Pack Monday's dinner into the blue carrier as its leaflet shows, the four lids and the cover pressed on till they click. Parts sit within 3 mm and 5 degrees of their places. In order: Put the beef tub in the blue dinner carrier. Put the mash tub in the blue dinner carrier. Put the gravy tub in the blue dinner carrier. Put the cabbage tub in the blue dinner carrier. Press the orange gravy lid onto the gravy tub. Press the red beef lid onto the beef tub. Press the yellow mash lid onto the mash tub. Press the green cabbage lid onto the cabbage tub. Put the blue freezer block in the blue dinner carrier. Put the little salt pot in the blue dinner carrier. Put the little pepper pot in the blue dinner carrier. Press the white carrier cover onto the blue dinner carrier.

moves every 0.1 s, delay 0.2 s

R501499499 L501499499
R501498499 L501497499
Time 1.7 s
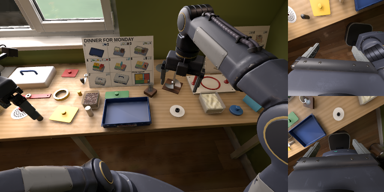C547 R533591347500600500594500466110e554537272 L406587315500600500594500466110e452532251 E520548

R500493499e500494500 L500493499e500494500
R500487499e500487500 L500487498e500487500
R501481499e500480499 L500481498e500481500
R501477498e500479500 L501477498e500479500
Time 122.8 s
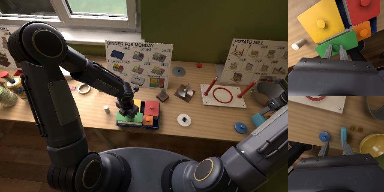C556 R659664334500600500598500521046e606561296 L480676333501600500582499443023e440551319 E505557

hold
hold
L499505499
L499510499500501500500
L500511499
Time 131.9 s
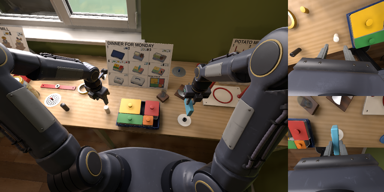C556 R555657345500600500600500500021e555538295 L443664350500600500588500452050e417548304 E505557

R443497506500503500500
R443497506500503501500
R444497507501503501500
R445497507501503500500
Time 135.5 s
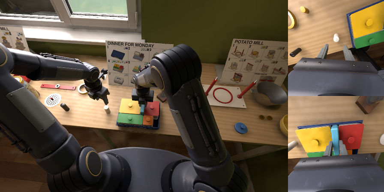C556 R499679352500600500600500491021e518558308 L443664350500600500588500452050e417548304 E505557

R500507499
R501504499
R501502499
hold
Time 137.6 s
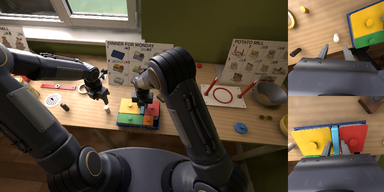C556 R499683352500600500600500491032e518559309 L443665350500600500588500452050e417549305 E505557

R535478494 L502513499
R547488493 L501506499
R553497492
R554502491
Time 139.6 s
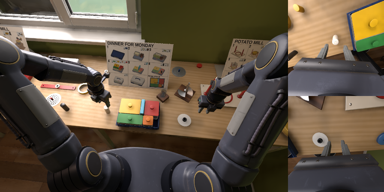C556 R585676341500600500600500491032e575548305 L444672350500600499588500452050e417552309 E505557

hold
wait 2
R499500499
hold
hold
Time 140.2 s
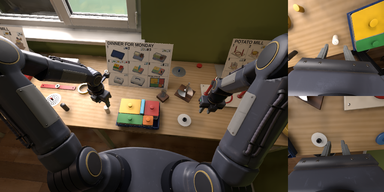C556 R585676341500600500600500491032e575548305 L444672350500600499588500452050e417552309 E505557

hold
L499509499501500500500
L498519500
L499522500
L500519500
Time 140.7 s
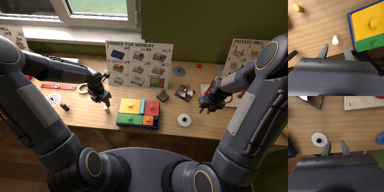C556 R585676341500600500600500491032e574548305 L444675350500600500588500452050e417554312 E505557

L499515499
R500499499 L500512498
L500507499
hold
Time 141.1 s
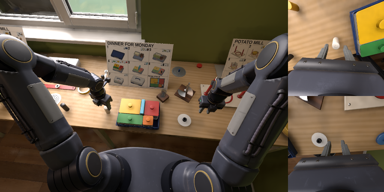C556 R585676341500600500600500491032e575548305 L443683351500600500588500452050e418558317 E505557

hold
L500499499501499500460
L500499499500499500460
L500499499500500500460
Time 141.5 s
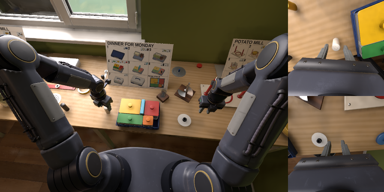C556 R585676341500600500600500491032e575548305 L444684351500600500588500452050e418559317 E505557

L500499499500500500460
L500499499500500500472
hold
hold
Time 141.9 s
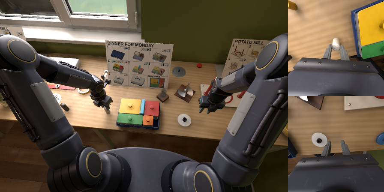C556 R585676341500600500600500491032e574548305 L443684351500600500588500452025e418558317 E505557

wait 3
L500485499
L500468499
L502454498
L507449497
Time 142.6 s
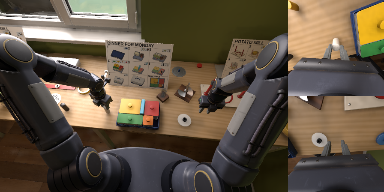C556 R585676341500600500600500491032e575548305 L443677350500600500588500452025e418555313 E505557

L524460493500501500500
L542475489500502500500
L552486487500503500500
L555491487e520499511
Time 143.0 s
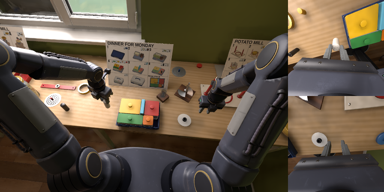C556 R585676341500600500600500491032e575548305 L453661348500600501587500451025e421546304 E505557

L555494486500502499500
L555495486500503499500
L556495486500503500500
L554495486500502500500
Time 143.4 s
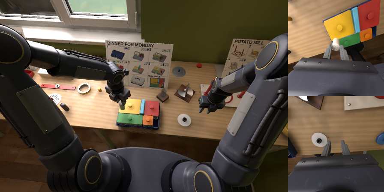C556 R585676341500600500600500491032e574548305 L477658343500600501585500448025e431545309 E505557

L555494486500502500500
L555494486500502499500
L553496487500502499500
L550499487500502499500e534509513
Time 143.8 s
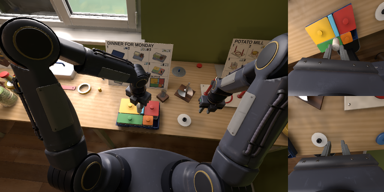C556 R585676341500600500600500491032e574548305 L500656338500600501584501445025e445546314 E505557

L537509490500502500500e529512514
L522519494
L510521497
L503516499
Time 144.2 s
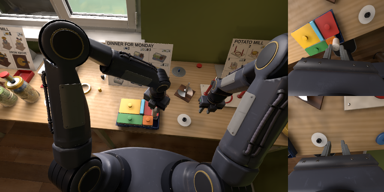C556 R585676341500600500600500491032e574548305 L516660334499600500582501443025e458551319 E505557

L500508499
L499502499
hold
hold
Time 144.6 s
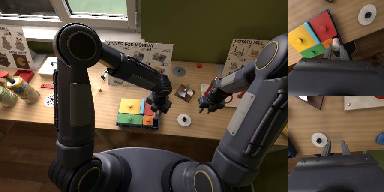C556 R585676341500600500600500491032e574548305 L517664334500600501582500443025e461553321 E505557

hold
L500501499499500500500
L501504499
L501508499
L500510499
L499510499
